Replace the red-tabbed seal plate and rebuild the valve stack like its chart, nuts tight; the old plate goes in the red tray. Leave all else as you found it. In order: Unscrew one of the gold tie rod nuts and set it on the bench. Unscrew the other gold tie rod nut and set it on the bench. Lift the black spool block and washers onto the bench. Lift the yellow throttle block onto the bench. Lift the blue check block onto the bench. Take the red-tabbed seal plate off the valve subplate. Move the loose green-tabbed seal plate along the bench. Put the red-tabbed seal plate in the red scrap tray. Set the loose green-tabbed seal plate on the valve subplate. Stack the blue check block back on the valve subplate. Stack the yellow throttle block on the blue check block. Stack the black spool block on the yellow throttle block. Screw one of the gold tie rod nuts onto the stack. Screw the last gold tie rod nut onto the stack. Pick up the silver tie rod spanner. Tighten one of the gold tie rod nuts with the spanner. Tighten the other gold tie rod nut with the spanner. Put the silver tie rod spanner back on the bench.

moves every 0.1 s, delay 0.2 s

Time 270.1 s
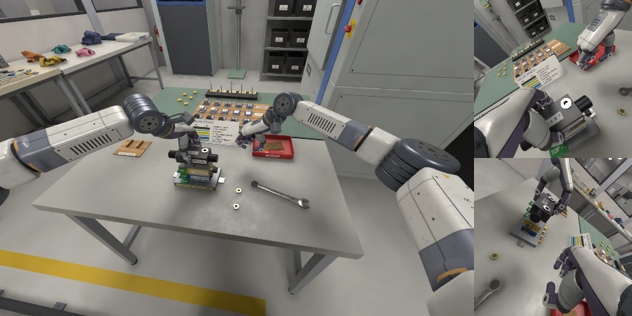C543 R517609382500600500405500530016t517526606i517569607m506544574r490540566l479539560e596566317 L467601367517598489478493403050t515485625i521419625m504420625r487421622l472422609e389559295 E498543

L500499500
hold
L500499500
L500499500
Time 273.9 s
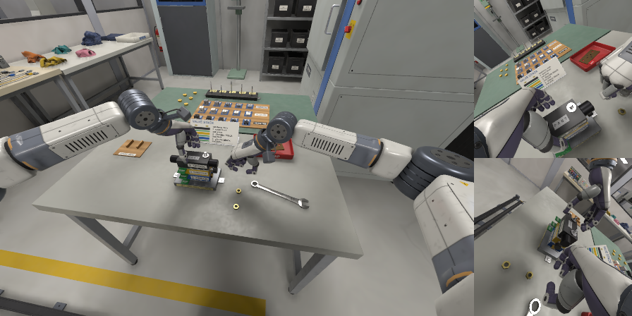C543 R508615355500600500402500521016t517526606i517569607m506544574r490540566l479539560e603569313 L463596367517598489478493403070t515496625i521411626m504411626r488410622l472408608e387557293 E498543

R498512497499469500500 L455495508500501500500
R499510500499472500500 L452498509501503500500
R499507501500479500500 L452502509501508501500
R500505501500487500500 L454504508502514503500
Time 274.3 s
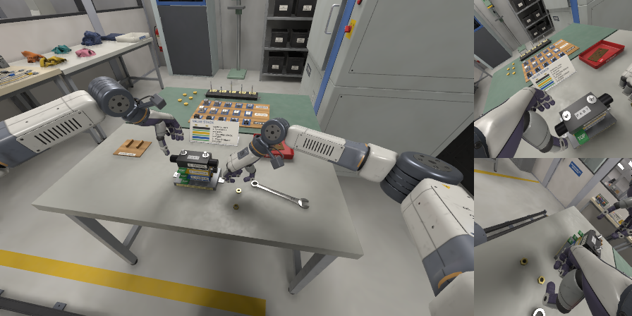C543 R506620351500600500402500479016t517525606i517569607m506544574r490540566l479539560e596573316 L446591370517598489477494403070t515496625i521411626m504411626r488410622l472408608e381555286 E498543

R500503501500493500500 L457507507503521504500
R500501500 L459511507505528505500
L461513507507533505500
L463514507508535505500e506507508
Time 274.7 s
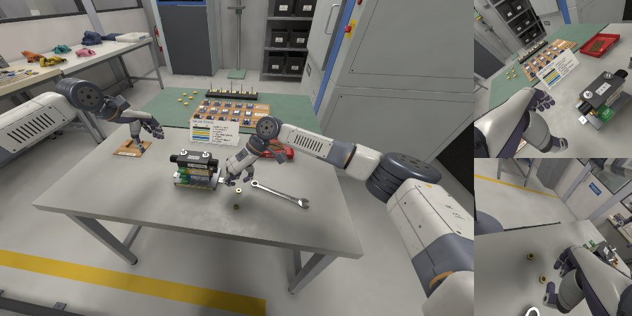C543 R506622352500600500407500462016t517525606i517569607m506544574r490540566l479539560e593574317 L429593373512599489459495409070t515496625i521411626m504411626r488410622l472408608e379557283 E498543

L468512506507532504500e508504509
L473510504506527503500e509503512
L481508503505520502500e508503511
L487505502503513501500
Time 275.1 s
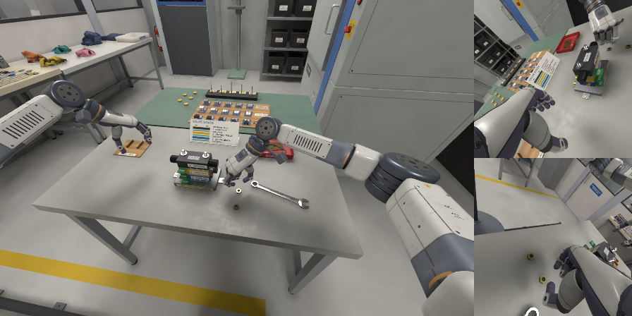C543 R506622352500600500407500462016t517525606i517569607m506544574r490540566l479539560e593575317 L413599376502600496422499437070t515496625i521411626m504411626r488410622l472408608e381561285 E498543

L494501501502506501500
hold
L500500500500500500500
hold
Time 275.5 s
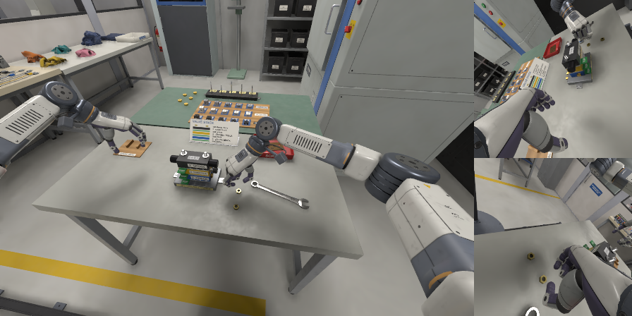C543 R506622352500600500407500462016t517525606i517569607m506544574r490540566l479539560e593575317 L407601377500600500411501454070t515496625i521411626m504411626r488410622l472408608e383561288 E498543

hold
hold
R501500500
L501500499 B500501500
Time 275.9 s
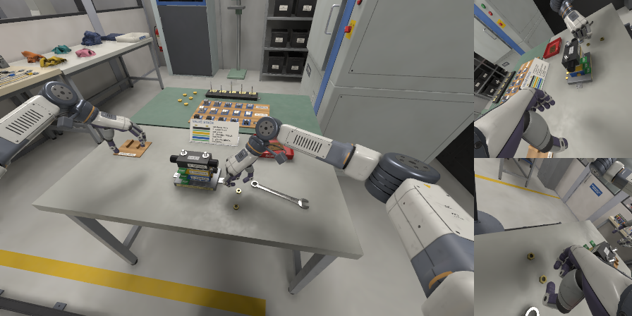C543 R506622352500600500407500462016t517525606i517569607m506544574r490540566l479539560e593575317 L407601377501600500411501454070t515496625i521411626m504411626r488410622l472408608e383561288 E498543

R502500500 L502500499 B500502500
R502500500 L502500499 B501503499
R503500499 L502500499 B501504499
R504500500 L504500500 B501505499
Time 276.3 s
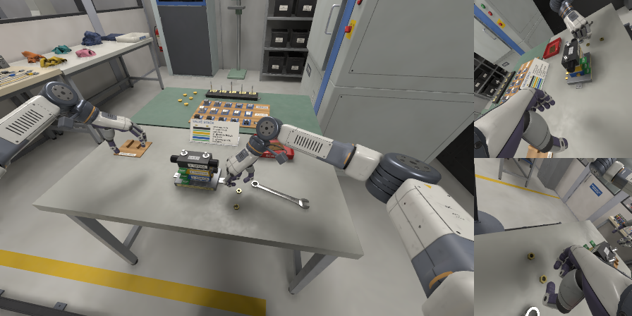C543 R507622352500600500407500462016t517525606i517569607m506544574r490540566l479539560e594575317 L408601377500600500411501454070t515496625i521411626m504411626r488410622l472408608e383562288 E498543

R505500499 L504500499 B501505499
R505500499 L505500498 B501506499
R506500499 L506500498 B501507499
R506500499 L506500498 B502508499
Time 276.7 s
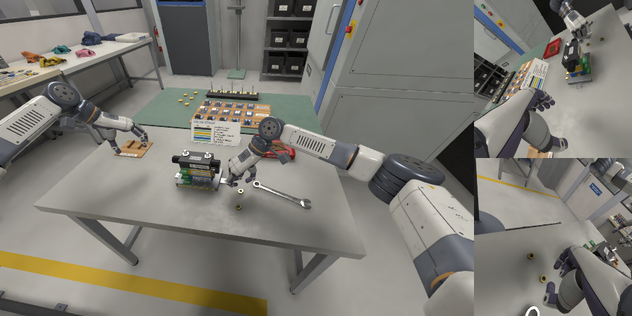C543 R509622351500600500407500462016t517525606i517569607m506544574r490540566l479539560e595575316 L410601376500600500411500454070t515496625i521411626m504411626r488410622l472408608e383562288 E498543

R507500499 L506500498 B502508499
R508500499e507495498 L507500498 B501509499
R508500498500499500500e506497498 L509500497500499500500 B501510498
R509499498e506500497 L509500496 B502511498
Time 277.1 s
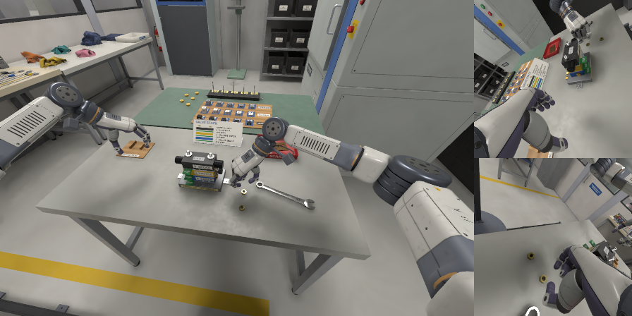C543 R512622351500600500407500462016t517525606i517569607m506544574r490540566l479539560e598574315 L412601375500600500411500454070t515496625i521411626m504411626r488410622l472408608e382562287 E498543

R509501499e507500496 L509501498 B503511498
R510500499 L510501498 B503512498
R511500499 L511500497 B502512498
R512500498 L510499496500499500500 B502513498
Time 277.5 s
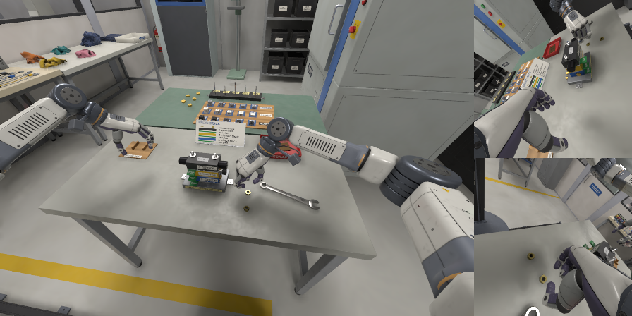C543 R515622350500600500408500461016t517525606i517569607m506544574r490540566l479539560e601574314 L416601374500600501411501454070t515496625i521411626m504411626r488410622l472408608e382562286 E498543

R512500498500499500500 L511499496 B502514498
R512500499 L512501497 B503515498
R512500499 L512501497 B503515498
R513500499 L512500498 B502515497
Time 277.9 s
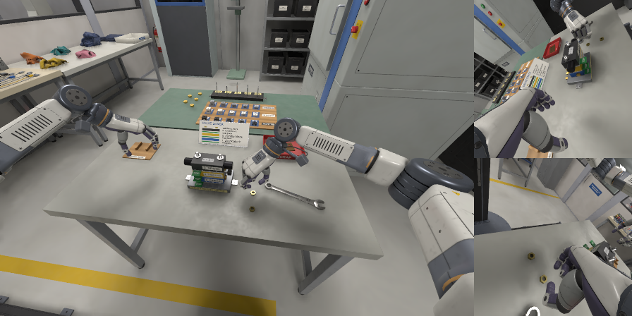C543 R521622350500600500408500461016t517525606i517569607m506544574r490540566l479539560e604574311 L421601373500600501412500453070t515496625i521411626m504411626r488410622l472408608e381563286 E498543

R514500497 L513499496500499500500 B502515497
R514500497500499500500 L514499496 B503515497
R514500499 L513501497 B503516498
R514500499 L514501498 B503517498
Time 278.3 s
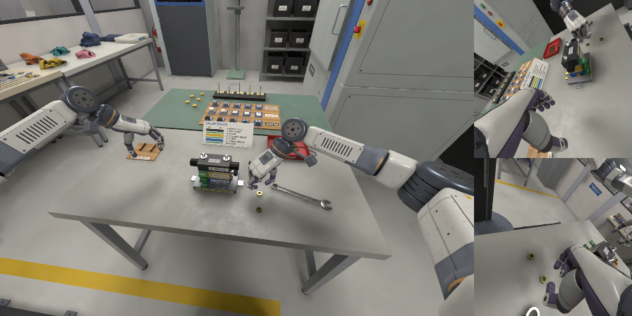C543 R527622349500600500408500460016t517525606i517569607m506544574r490540566l479539560e608574309 L427601371500600501412500452070t515496625i521411626m504411626r488410622l472408608e381563286 E498543

R514500498 L514500496e500496501 B503517497
R514500498500499500500 L514499496500499500500 B503517497
R515500499 L515499496 B503517497
R515500499e509495494 L514500497 B503517497
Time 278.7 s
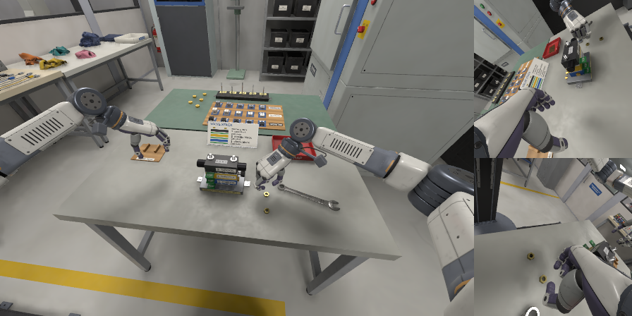C543 R532622348500600500409500460016t517525606i517569607m506544574r490540566l479539560e612574307 L432601370500600500412500452070t515496625i521411626m504411626r488410622l472408608e382562285 E498543

R515500499 L514501497 B502518497
R515500499500499500500 L515500497500499500500 B502518497
R515500498 L515500496 B503518497
R516500499 L515500497 B503517498
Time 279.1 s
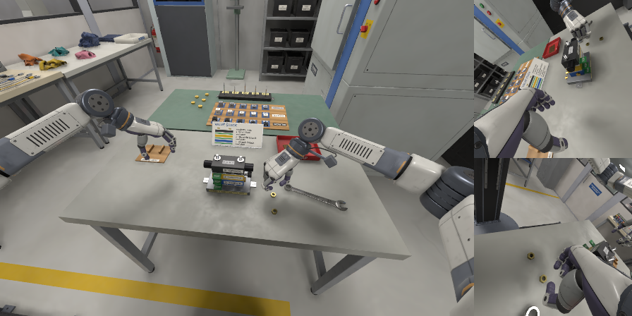C543 R539622348500600500409500458016t517525606i517569607m506544574r490540566l479539560e616572303 L439601369500600500413500451070t515496625i521411626m504411626r488410622l472408608e382562287 E498543

R516501500 L516500497 B503518498
R515500499500499500500 L515500497500499500500 B503518497
R514500499 L514500497 B502517497
R515500499 L514500497 B502517497
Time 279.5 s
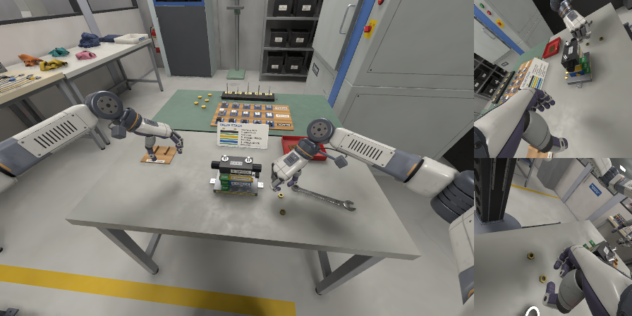C543 R546622347500600500409500458016t517525606i517569607m506544574r490540566l479539560e619572300 L445601367500600500413500450070t515496625i521411626m504411626r488410622l472408608e383562288 E498543

R516500499 L515499497 B503517497
R514500500 L514500498 B503517497
R514500500500499500500 L514501498500499499500 B502517497
R514500499 L513500497 B502516498
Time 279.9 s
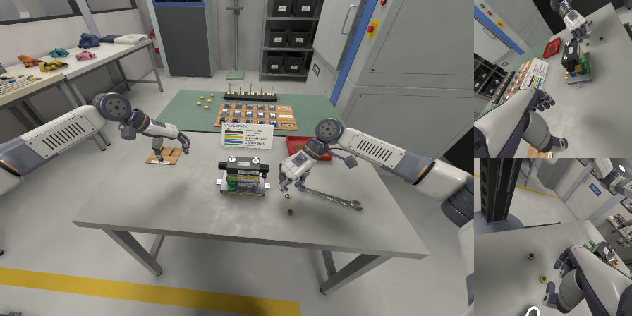C543 R552622347500600500410500457016t517525606i517569607m506544574r490540566l479539560e622572297 L451601366500600500414500450070t515496625i521411626m504411626r488410622l472408608e384562289 E498543

R514500499 L513499497 B502516498
R513500500 L513500498 B502516498
R513500500 L513500498 B502515497
R512500500499499499500 L513500498500499500500 B502515497
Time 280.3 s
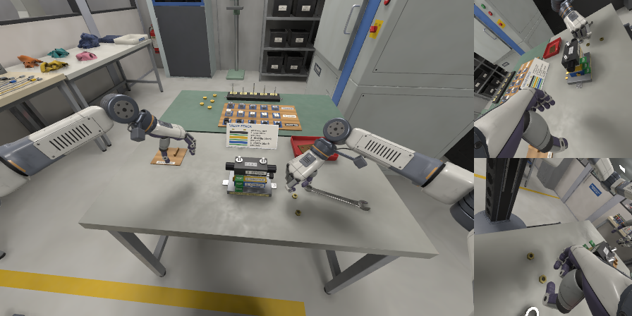C543 R558622347500600501410500457016t517525606i517569607m506544574r490540566l479539560e625571295 L457601365500600500414501449070t515496625i521411626m504411626r488410622l472408608e385563291 E498543

R512500499 L512500498e504496505 B502514498
R512500500500499500500 L511500499 B502514498
R512500500e504495497 L511500499 B501513498
R511500500 L511500498 B501512498
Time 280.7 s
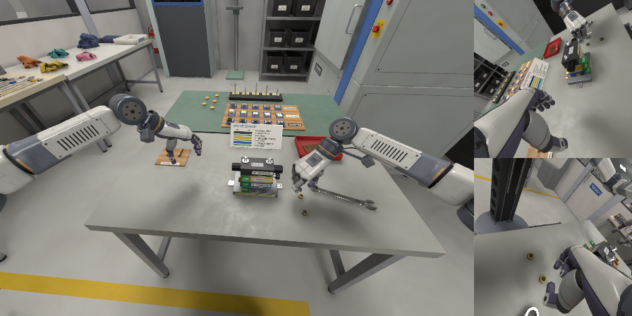C543 R562622347500600500410500456016t517525606i517569607m506544574r490540566l479539560e626571294 L461601364500600500414500448070t515496625i521411626m504411626r488410622l472408608e387562292 E498543

R510499500 L510500498500499500500 B502511498
R510501500 L509500499 B501511498
R509501500 L509501499 B501511498
R508500499 L508499498 B501510498
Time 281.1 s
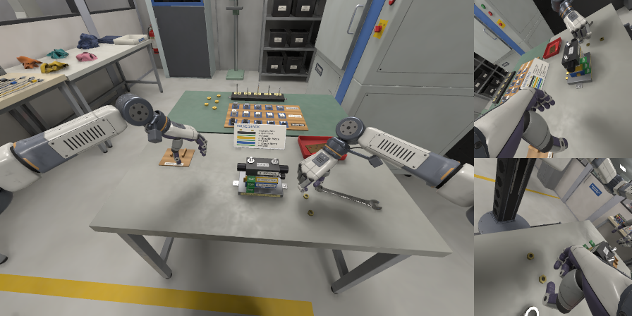C543 R567622347500600500411500455016t517525606i517569607m506544574r490540566l479539560e628570292 L466601364500600500415501447070t515496625i521411626m504411626r488410622l472408608e389562294 E498543

R507500500500499500500 L507500499 B501509499
R507500500 L507500499 B501508499
R507500501 L507500500 B501508499
R506500500 L506500499 B501507499
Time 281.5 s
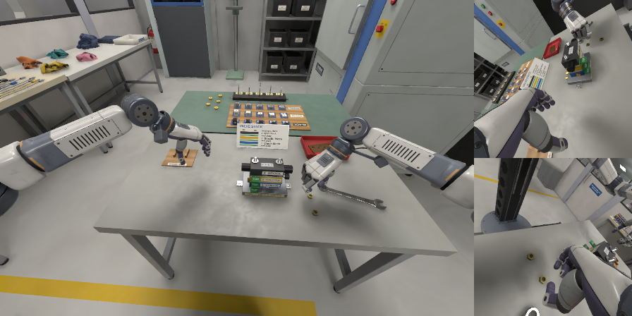C543 R571622347500600500411500454016t517525606i517569607m506544574r490540566l479539560e629569291 L470601363500600500415501447070t515496625i521411626m504411626r488410622l472408608e390562296 E498543

R505500500 L505500499 B501506499
R504500500 L504500499 B500505499
R504500500 L504500500 B500505499
R503500500 L503500500 B501504499
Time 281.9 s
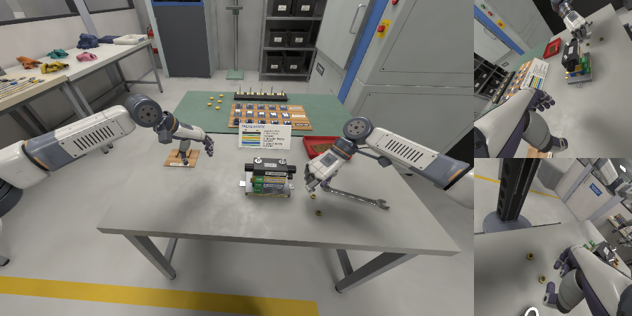C543 R573622347500600500411500454016t517525606i517569607m506544574r490540566l479539560e629569290 L472601363500600500415501447070t515496625i521411626m504411626r488410622l472408608e391562296 E498543

R502500500 L502500500500499500500
R502500501 B500501500
L502499499
hold
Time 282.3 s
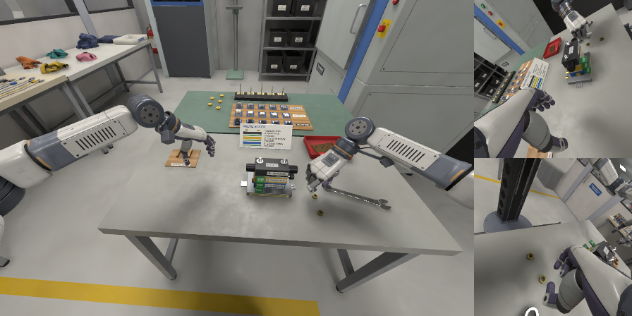C543 R574622347500600500411500454016t517525606i517569607m506544574r490540566l479539560e629569289 L473601363500600500415500447070t515496625i521411626m504411626r488410622l472408608e391562297 E498543

hold
hold
R500508500500501500500
R499514499500503500500
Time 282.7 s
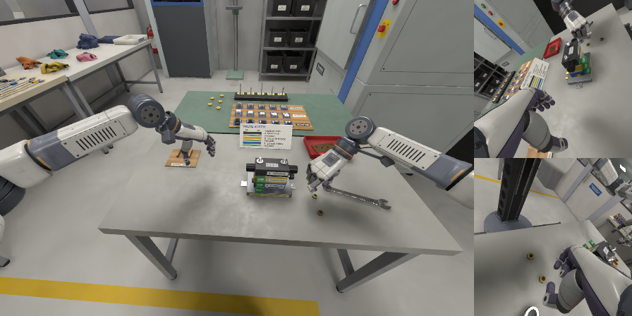C543 R574622347500600500411500455016t517525606i517569607m506544574r490540566l479539560e629569290 L473601363500600500415501447070t515496625i521411626m504411626r488410622l472408608e391562297 E498543

R499516499500503500500
R499513499500502500500
R499513500
R500512500
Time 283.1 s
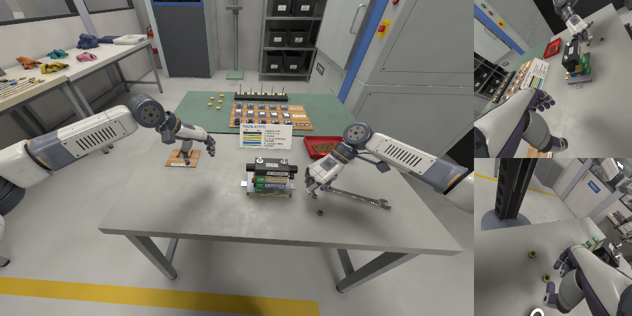C543 R574628347500600500409500458016t517525606i517569607m506544574r490540566l479539560e629571289 L473601363500600500415501447070t515496625i521411626m504411626r488410622l472408608e391562297 E498543

R500511500i500499500
R500509500t500501500
R500506500t500504499i500496499m500500499r500500499l500500499
R500503500t500502500i500498500m500500501r500500501l501500500
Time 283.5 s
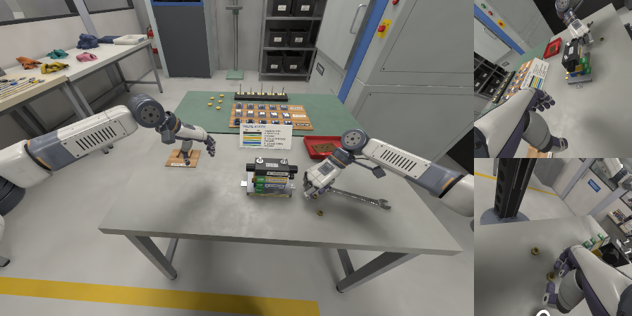C543 R574633347500600500409500458015t517526606i517568607m506544574r490540566l479539560e629573289 L473601363500600500415501447070t515496625i521411626m504411626r488410622l472408608e391562297 E498543

Rt501505498i501495498m500500499r500500499l500500499
Rt500499501i500500501m500500501r500500501l500500501
Rt501503499i501496499m500500499r500500499l500500499
Rt500502501i500497501m500500501r500500501l500500501
Rt500503501i500496501
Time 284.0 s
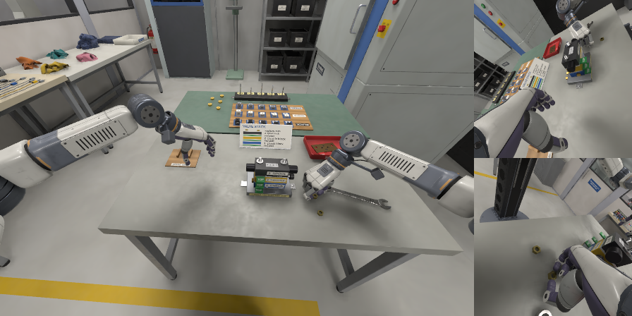C543 R574633347500600500409500458010t517529606i518565607m506543574r490540566l479539559e629573289 L473601363500600500415501447070t515496625i521411626m504411626r488410622l472408608e391562297 E498543

Rt500503501i500497501
Rt500502499i500498499
Rt501509496i502491495m500500498r500500497l501500498
Rt502515492i503485491m500500497
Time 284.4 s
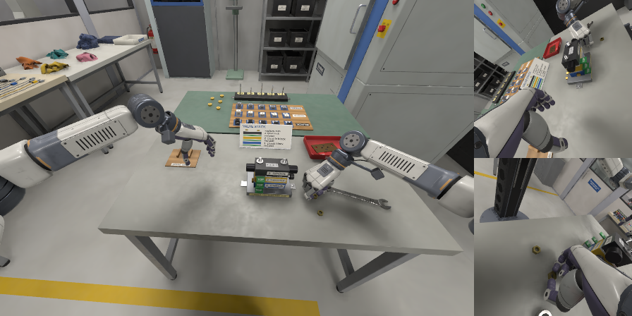C543 R574633347500600500409500458005t518532607i518561608m506543574r490540566l478539560e629573289 L473601363500600500415501447070t515496625i521411626m504411626r488410622l472408608e391562297 E498543

Rt502515492m500500497r500500497l501500497
Ri503485492m500500497r500500497l501500497
R500499500t501513493i503486493m500500497r500500497
R500497500t500512494i502487494m500500497r500500497l501500498
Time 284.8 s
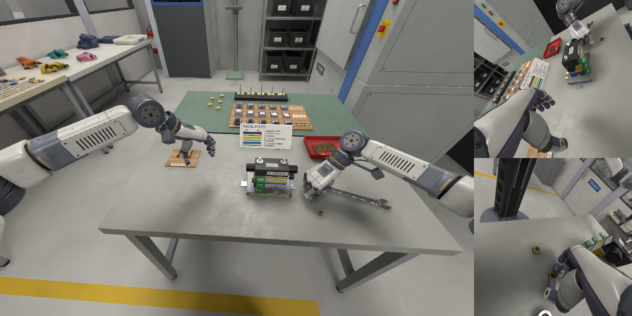C543 R574633347500600500409500458004t518533606i518561608m506543571r490540563l479539557e629573289 L473601363500600500415501447070t515496625i521411626m504411626r488410622l472408608e391562297 E498543

R500494500t500511494i501489494m500500497r500500497l500500498
R500491500t501509495i499490494m500500497l500500498
R500489500t501507496i502492496m500500497r500501497l500500498
R500488500t501506496i502493496m500500497l500501498
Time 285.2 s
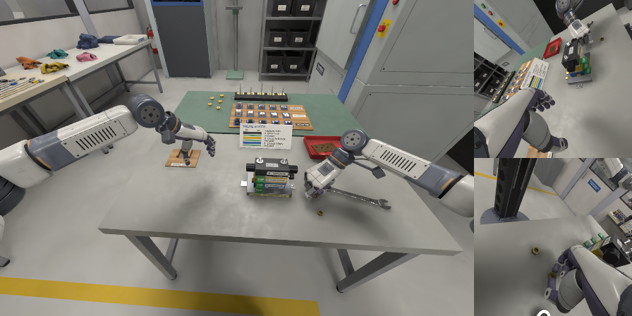C543 R574631347500600500409500458004t518533607i518560608m506543567r490540560l479539554e629573289 L473601363500600500415501447070t515496625i521411626m504411626r488410622l472408608e391562297 E498543

R500492500t500505497i501494497
R500497500i500495497m500501498r499501498l500501499
Rt500504498l500501499
Rm500501499r499501499
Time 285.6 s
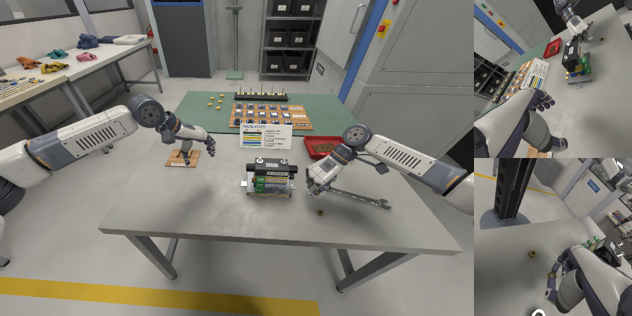C543 R574628347500600500409500458004t518533606i518560608m506544564r490541557l479540552e629572289 L473601363500600500415501447070t515496625i521411626m504411626r488410622l472408608e391562297 E498543

R500498500m500501499r500502499l500501499
R500488500
R500475500
R498464501e502487501
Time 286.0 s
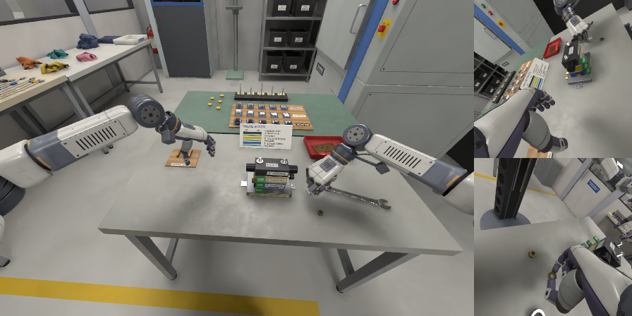C543 R574627347500600500409500458005t518532606i518560608m506545563r490542556l478541551e629571289 L473601363500600500415501447070t515496625i521411626m504411626r488410622l472408608e391562297 E498543

R496458501e501484503
R493454502e499483506
R488454504500499500500
R481460505500493500500
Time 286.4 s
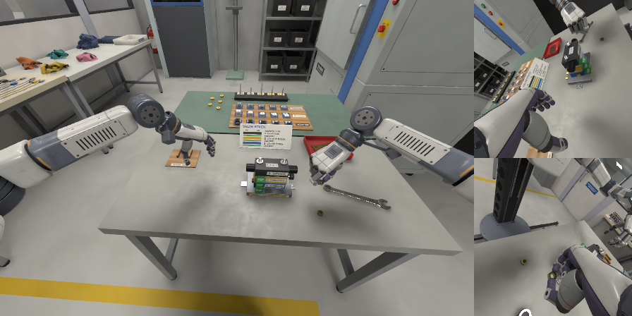C543 R572609347500600500409500458005t518532606i518560608m506545563r490543556l478542551e630565290 L473601363500600500415501447070t515496625i521411626m504411626r488410622l472408608e391562297 E498543

R474468507500487500500
R469478510499480500500
R464486511499473500500
R460494512500466500500e452495541
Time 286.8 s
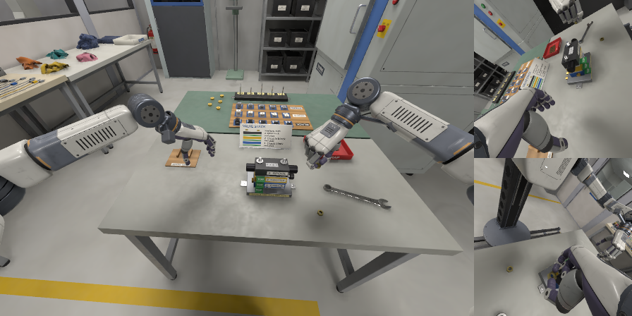C543 R562595350500600500418500443005t518532606i518560608m506545563r490543556l478542551e621561301 L473601363500600500415501447070t515496625i521411626m504411626r488410622l472408608e391562297 E498543

R458499512500462500500e448485538
R458501512500460500500e445472535
R459501511500460500500e442465529 Le500501500
R459501511500461500500e438465523
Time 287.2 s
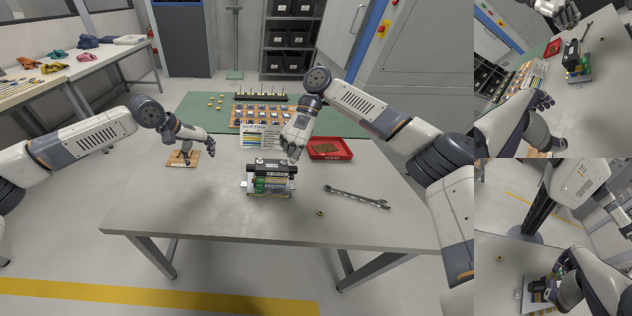C543 R545594355500600500459499409005t518532606i518560608m506545563r490543556l478542551e600556316 L473602363500600500415500447070t515496625i521411626m504411626r488410622l472408608e391562297 E498543

R461501512501463500500e436466517
R466503510501468500500e442472510
R473505508500474500500e451482505
R482508505500482500500e467492502
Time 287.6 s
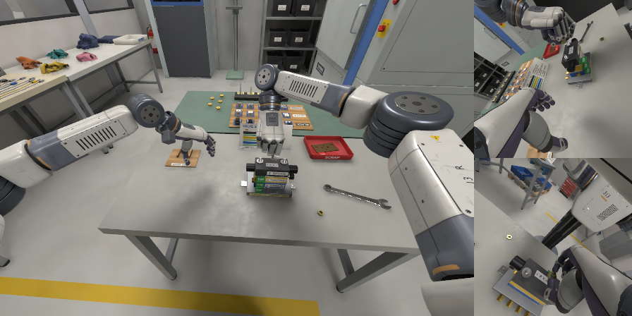C543 R530594359500600500506500400005t518532606i518560608m506545563r490543556l478542551e580544323 L473601363500600500415500447070t515496625i521411626m504411626r488410622l472408608e391562297 E498543

R489508503500489500500e480498501
R496507502501495500500e493500500
R499506501
hold
